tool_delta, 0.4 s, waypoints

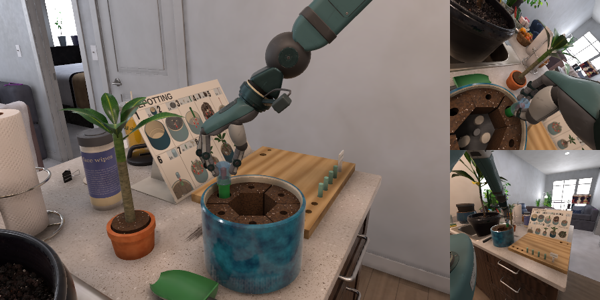R -12 257 573, -1 100 0, -99 -1 15, 18, tips 14 28 124, 24 59 125, 7 64 125. Base. Camera 1358, -1 36 93, 100 3 0

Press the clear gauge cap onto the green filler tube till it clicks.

R501499504501500500485t505531489i496484493m498485493 B500500500
